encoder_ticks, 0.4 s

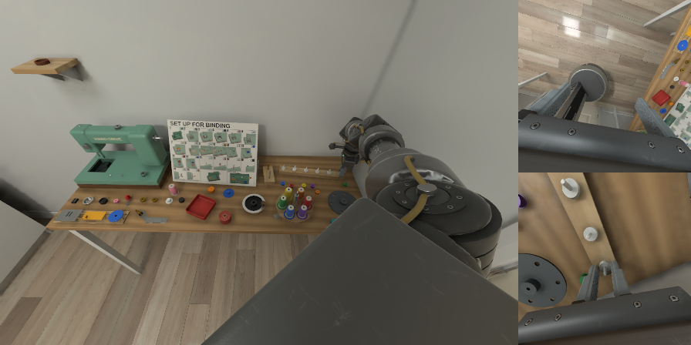R joints 62 59 -128 25 -38 43 -132, 366 -789 41, 0 0 -100, 57 -82 0, 22. L joints 151 40 -123 131 -68 40 -133, 379 280 482, 0 0 -100, 78 -62 0, 110. Torso joints 811. Base. Camera 112 -50 747, 53 -43 -73, -63 -78 0
2755,2722,588,2331,1620,2540,547,22,3764,2506,649,3540,1269,2499,533,110,811,0,0,2048

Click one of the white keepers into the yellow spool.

2755,2720,585,2328,1621,2544,548,0,3764,2506,649,3540,1269,2499,533,110,811,0,0,2048
